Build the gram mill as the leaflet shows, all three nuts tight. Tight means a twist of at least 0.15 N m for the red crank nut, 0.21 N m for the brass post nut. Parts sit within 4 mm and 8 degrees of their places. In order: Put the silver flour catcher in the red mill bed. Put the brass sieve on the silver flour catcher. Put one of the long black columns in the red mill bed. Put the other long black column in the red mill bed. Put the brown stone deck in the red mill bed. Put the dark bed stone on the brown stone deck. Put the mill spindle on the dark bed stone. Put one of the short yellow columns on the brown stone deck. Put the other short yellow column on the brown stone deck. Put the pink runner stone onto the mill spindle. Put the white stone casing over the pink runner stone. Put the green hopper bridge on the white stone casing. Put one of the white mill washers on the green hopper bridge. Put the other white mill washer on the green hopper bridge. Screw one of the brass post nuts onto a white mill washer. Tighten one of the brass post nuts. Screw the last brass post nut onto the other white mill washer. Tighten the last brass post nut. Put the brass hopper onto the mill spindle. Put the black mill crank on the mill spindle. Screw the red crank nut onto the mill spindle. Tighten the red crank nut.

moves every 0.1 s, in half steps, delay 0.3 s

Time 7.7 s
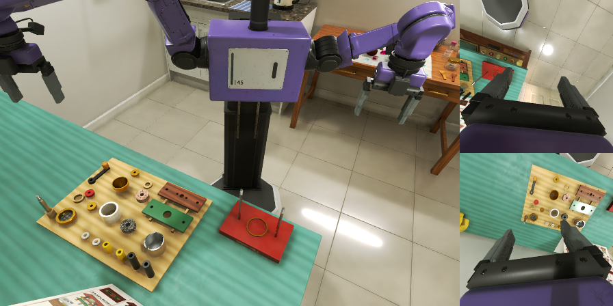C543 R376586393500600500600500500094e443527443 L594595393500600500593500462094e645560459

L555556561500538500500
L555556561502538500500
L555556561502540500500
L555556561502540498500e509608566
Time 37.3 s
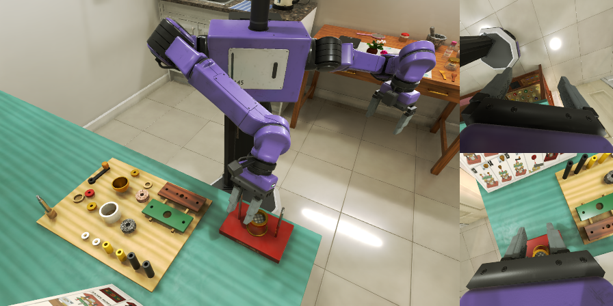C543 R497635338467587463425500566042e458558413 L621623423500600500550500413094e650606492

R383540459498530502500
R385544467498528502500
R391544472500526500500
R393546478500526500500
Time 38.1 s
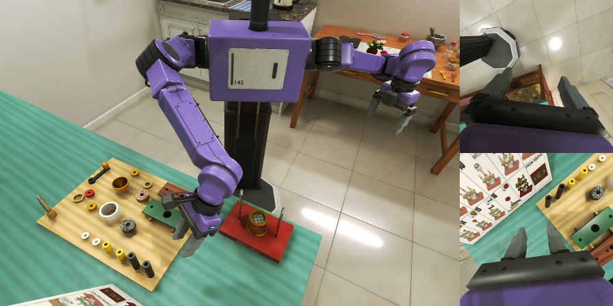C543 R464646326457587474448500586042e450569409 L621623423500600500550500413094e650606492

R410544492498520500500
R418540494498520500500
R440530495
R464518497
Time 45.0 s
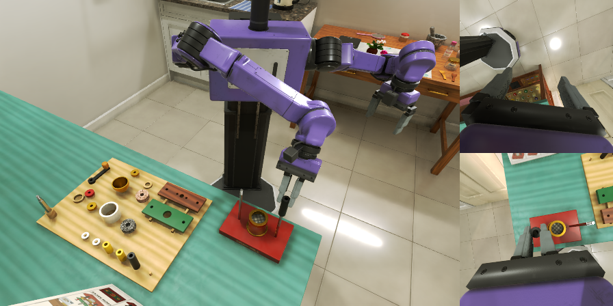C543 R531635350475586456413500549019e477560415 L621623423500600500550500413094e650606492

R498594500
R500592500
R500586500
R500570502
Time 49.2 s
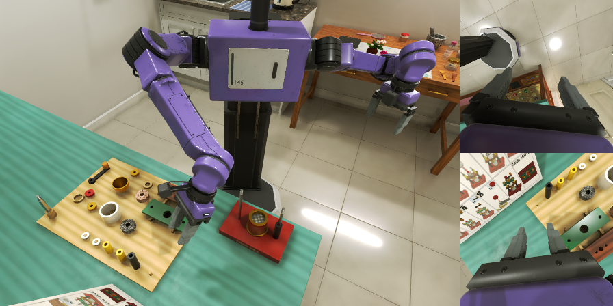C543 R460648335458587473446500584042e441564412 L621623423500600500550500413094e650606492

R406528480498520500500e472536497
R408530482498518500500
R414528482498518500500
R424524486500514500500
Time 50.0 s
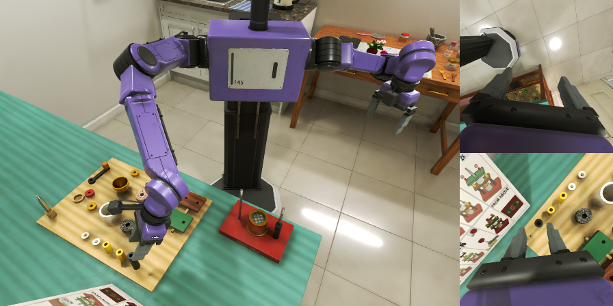C543 R434657329454587481463500593042e435573411 L621623423500600500550500413094e650606492

hold
R500516500
R500532502
R500544502
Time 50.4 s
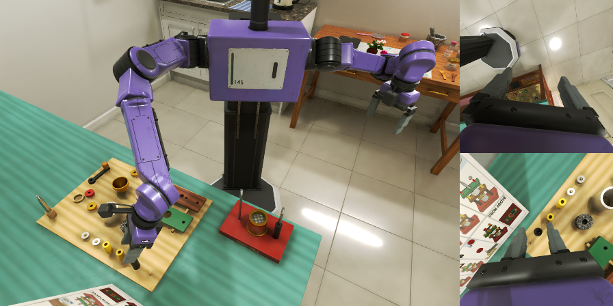C543 R431657329454587482464500593042e434573411 L621623423500600500550500413094e650606492

R500548500
R500544500
R500538500
R500526502
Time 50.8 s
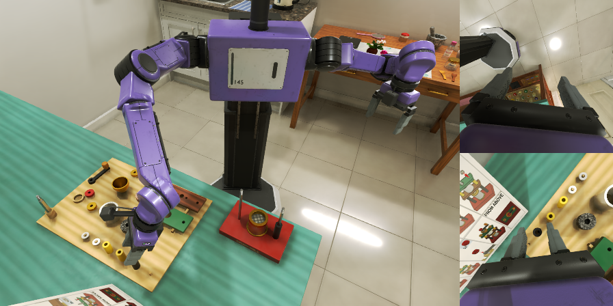C543 R431662329454587482464500593042e435576410 L621623423500600500550500413094e650606492

hold
hold
R500502500500500500460
R500500500500500500460
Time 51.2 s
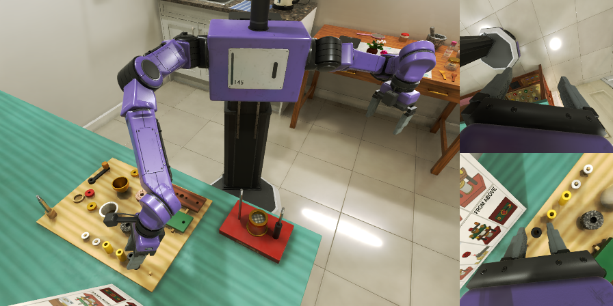C543 R431667329454587482464500593042e436579410 L621623423500600500550500413094e650606492

R500500500500500500466
hold
hold
hold
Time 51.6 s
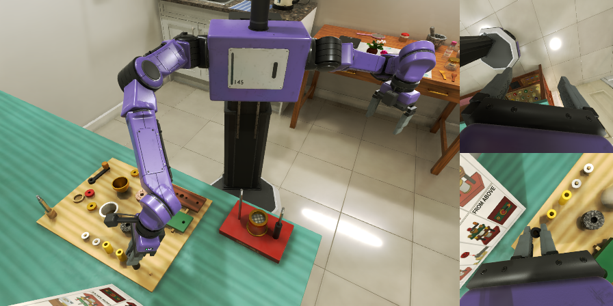C543 R431667329454587482464500593019e436579410 L621623423500600500550500413094e650606492

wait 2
R500486500
R500470500
R500444500e486472508
R504426502
R526412513500494500500
R555406527500486500500
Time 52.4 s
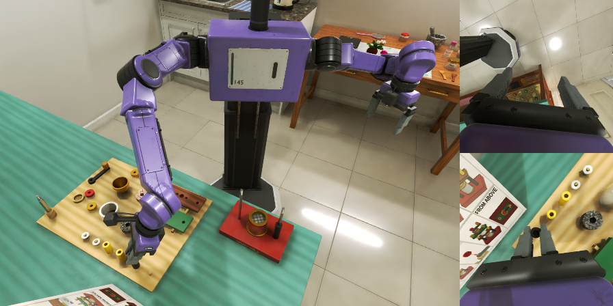C543 R431664329454587482464500593019e436577410 L621623423500600500550500413094e650606492

R585410542500478500500
R605418554502472502500e495420532
R615430559502468500500
R621438561502466500500
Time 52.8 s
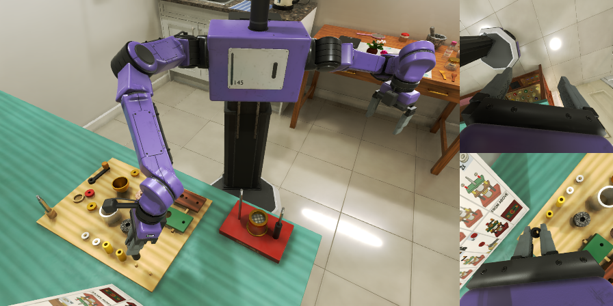C543 R437651331455587479459501591019e434567413 L621622423500600500550500413094e650606492

R623442561502466500500
R625446563500466500500e521444524
R627446565500466500500e524450521
R629448565500464500500e526456519
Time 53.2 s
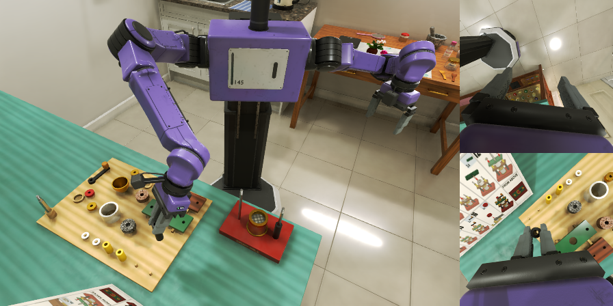C543 R454641340459587472444500583019e434556418 L621623423500600500550500413094e650606492

R627450563502464500500e530458517
R625452563502466500500e534462515
R621456561502466500500e538466513
R619458559500468500500e538470513
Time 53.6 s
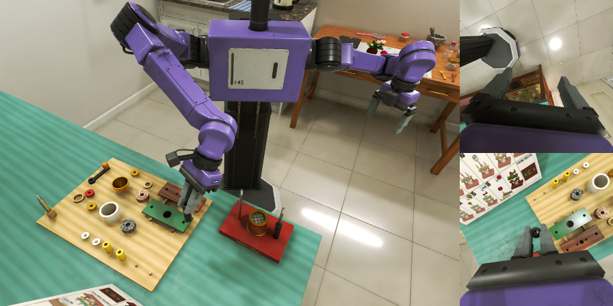C543 R473633349464586465431501572019e438549421 L621623423500600500550500413094e650606492

R615460557500468500500e540472511
R607466556500470500500e540478509
R591480548500474500500
R573494538500480500500
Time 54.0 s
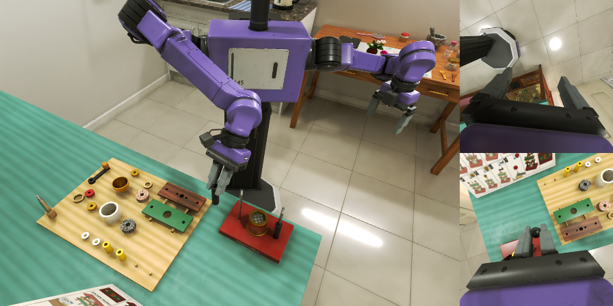C543 R488627357470586460421500561019e442545422 L621623423500600500550500413094e650606492

R547502525
R526502513
hold
hold
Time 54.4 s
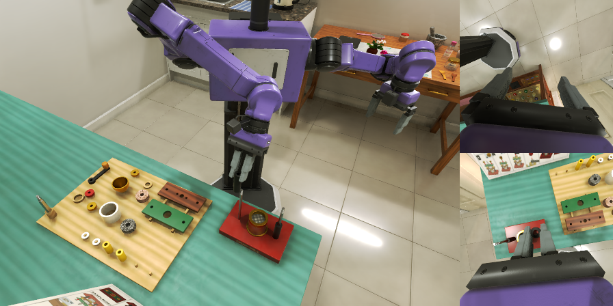C543 R503624365475586456413500550019e449542424 L621623423500600500550500413094e650606492

hold
hold
R500500498
R500502498
R500506498
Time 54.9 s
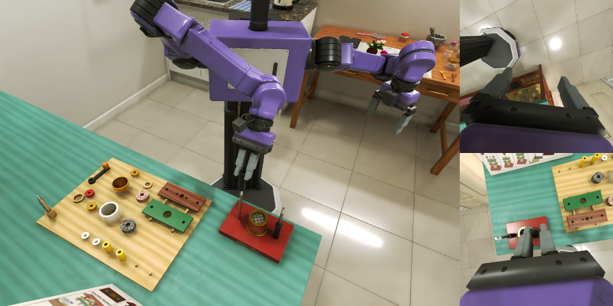C543 R504625365476586456413500549019e449542424 L621623423500600500550500413094e650606492

R498510500
R498514500
R498516500
R500514500
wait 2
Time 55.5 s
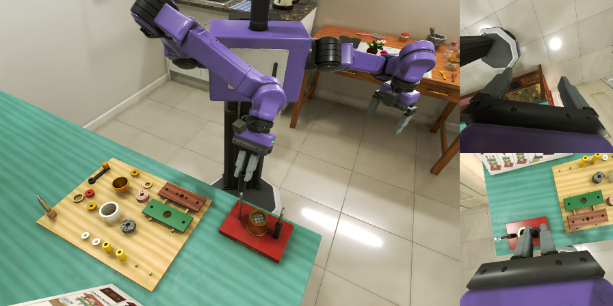C543 R504626365475586456413500549019e450542423 L621623423500600500550500413094e650606492

hold
hold
R500522500
R500544500
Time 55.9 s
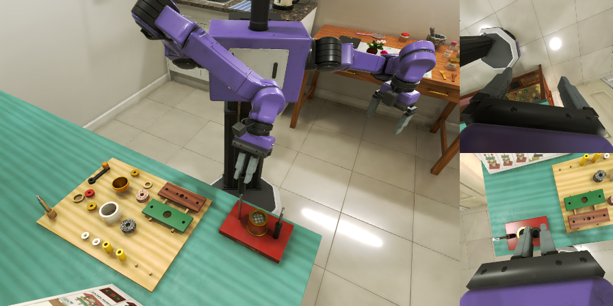C543 R504627365475586456413500549019e450543423 L621623423500600500550500413094e650606492

R500570500e509530476
R500584500
R500592500500498500500
R500594500
R500594502e519546470
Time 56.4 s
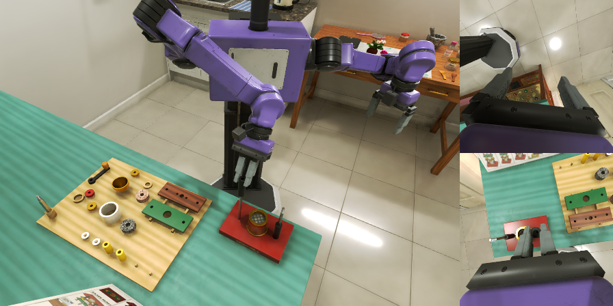C543 R504634365475586456413500549019e452546420 L621623423500600500550500413094e650606492

R500596502
R500594502
R498588500
R500570502
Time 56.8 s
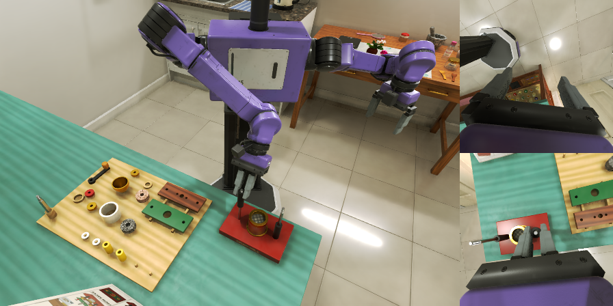C543 R504647365475586456412500548019e455553416 L621622423500600500550500413094e650606492

R498552500
R500530500
R500516500500500500511
hold
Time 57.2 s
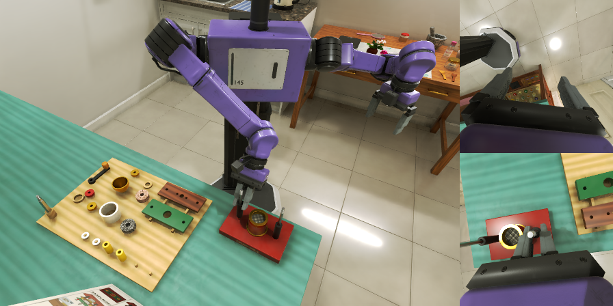C543 R504660365476586456412500548019e458558412 L621623423500600500550500413094e650606492

hold
hold
hold
hold
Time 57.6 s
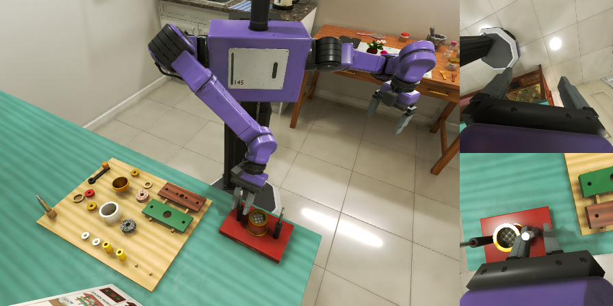C543 R504663365476586456412500548030e459560412 L621623423500600500550500413094e650606492

R506476514e492486506
R513450530502502500500e492468516
R513416552502510498500e489442530
R508396568506520496540e483424542
R478396577512542492500e469422547
R446414575518564486500e449432547
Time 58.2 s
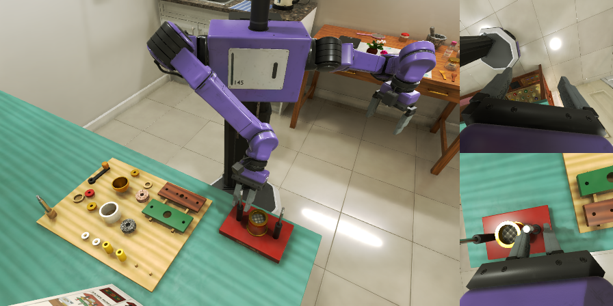C543 R505658368476587457413500549030e458556414 L621623423500600500550500413094e650606492

R411450562522584480500e431454538
R391488546521594476500e417478528
R381520535521598474500e406498520
R379542527517598472500e402514516
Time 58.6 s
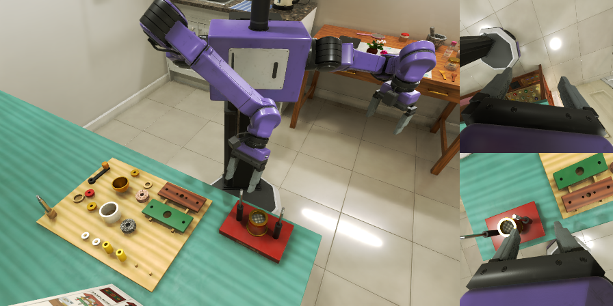C543 R500644379472591469428501569070e452546420 L621623423500600500550500413094e650606492

R382556523513594470500
R390562518509590472500
R398566516505584472500
R406568516503578474500
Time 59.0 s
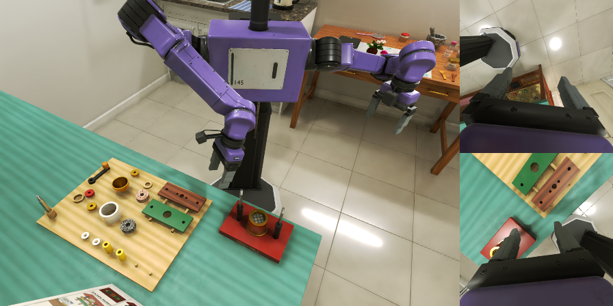C543 R483648383475597491470501595070e438546423 L621623423500600500550500413094e650606492

R412566514499572476500e415536524
R416566510497568476500
R422562510496564478500
R430558508494558482500
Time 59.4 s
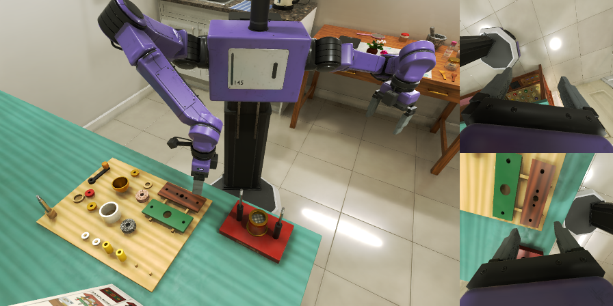C543 R468658385488599501511500599070e425550426 L621623423500600500550500413094e650606492

R450542505496542488500
hold
hold
hold
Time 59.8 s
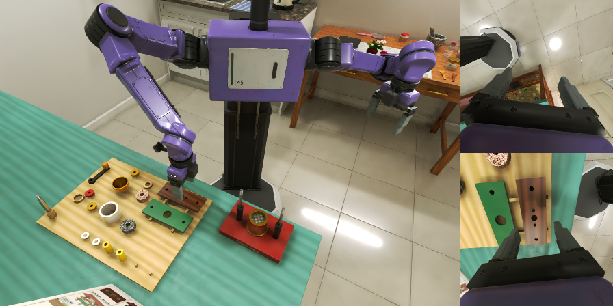C543 R458666386498600501538500592070e416554429 L621622423500600500550500413094e650606492

hold
hold
R498516502
R498530502
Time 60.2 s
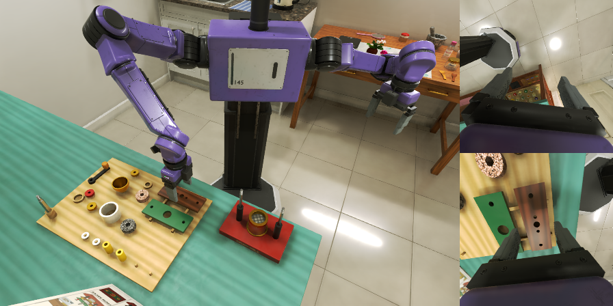C543 R456668386500600500545500589070e414556431 L621623423500600500550500413094e650606492

R498544502
R500546502
R500544502
R500538502e502522486
Re498516492
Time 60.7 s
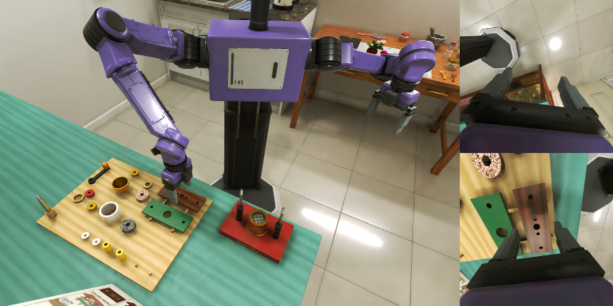C543 R456672387500600501545500589070e415558428 L621623423500600500550500413094e650606492

R500514500
hold
hold
hold
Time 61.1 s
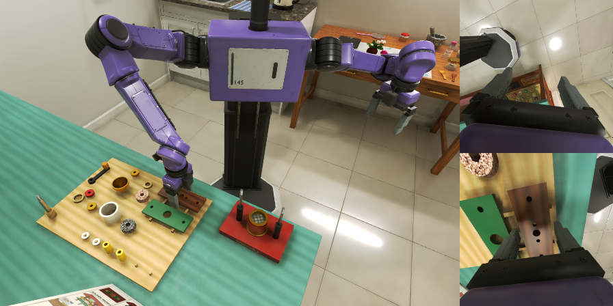C543 R456677387500600501545500589070e415561426 L621623423500600500550500413094e650606492

R500500502500500500460
R500500502500500500460
R500500502500500500460
R500500500
hold
R500500500500500500490
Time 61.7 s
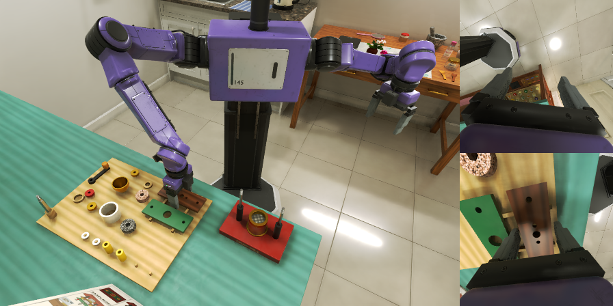C543 R456678387500600500545500589070e415561426 L621623423500600500550500413094e650606492

R500500500500500500490
R500500500500500500490
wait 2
R500478500
R500452500
R508416496
R516388492e489448544
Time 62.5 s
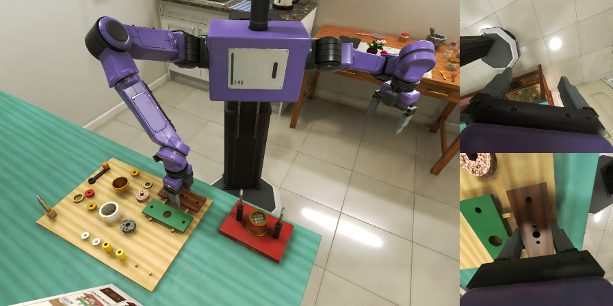C543 R456678387500600500545500589058e415561426 L621623423500600500550500413094e650606492

R534372485e499444540
R549366477e513446532
R567372470500502500500e530448515
R581378464
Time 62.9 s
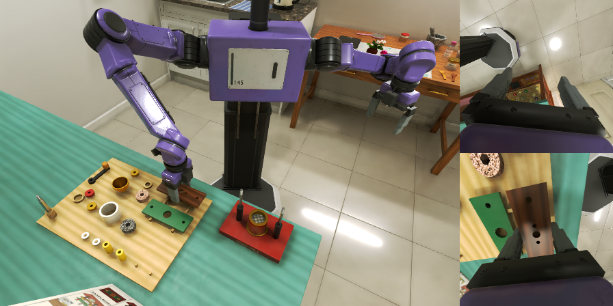C543 R457666386500600500545500589058e414554432 L621623423500600500550500413094e650606492

R591386458
R599394456
R609406452500502498500
R617418447
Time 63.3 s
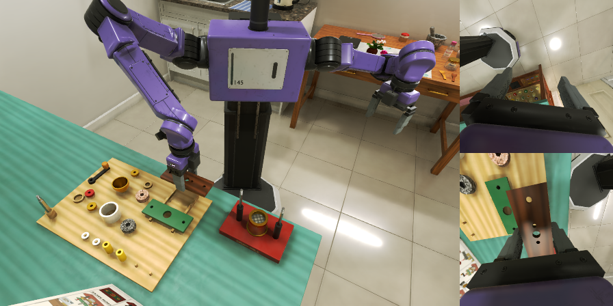C543 R466647382500600500546500589058e420546433 L621622423500600500550500413094e650606492

R625438443500502498500e597494456
R631456441e605508448
R635482441500502500500e611524444
R635502441
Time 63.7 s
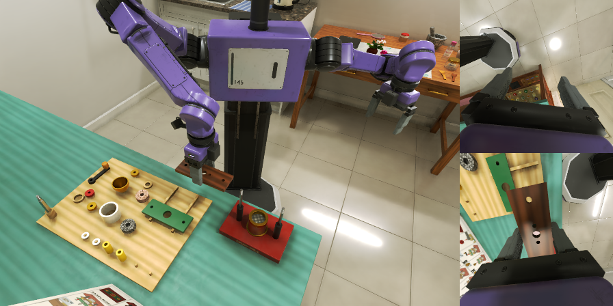C543 R480635376500600500546500589058e429542431 L621622423500600500550500413094e650606492

R629522443
R621534445498502498500
R599544456
R575546466
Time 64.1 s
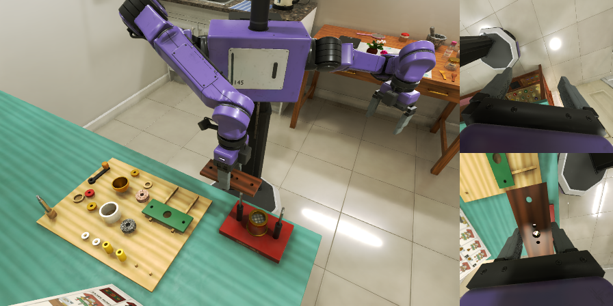C543 R501630366499600501547500588058e449546420 L621623423500600500550500413094e650606492

R546536479498502498500
hold
hold
hold
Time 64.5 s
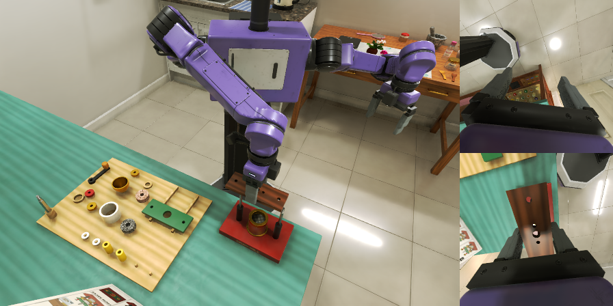C543 R515635360499600501548500588058e460552416 L621623423500600500550500413094e650606492

hold
hold
hold
R498502500
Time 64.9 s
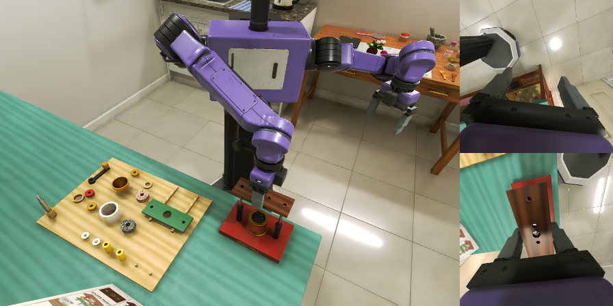C543 R518638358500600500548500588058e463554415 L621623423500600500550500413094e650606492

R498504500
R498508500
R500510500
R500512500
R500512500
R500512500
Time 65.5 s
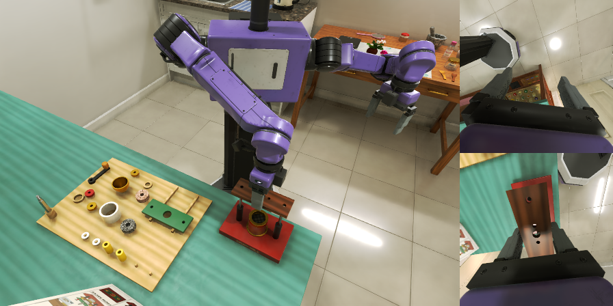C543 R518639358500600500548500588058e463555415 L621623423500600500550500413094e650606492

R500514500
R500514500
R498514500
R498514500
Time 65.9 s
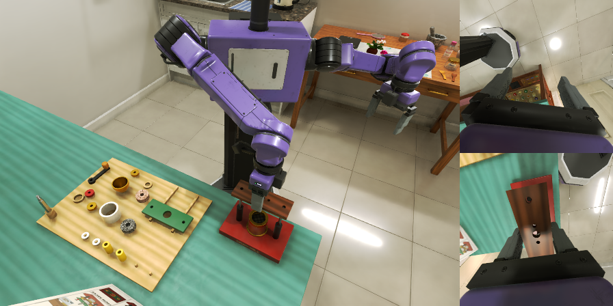C543 R518641358500600500548500588058e463556414 L621623423500600500550500413094e650606492

R498514502
R500514502
R500514502
R500510500
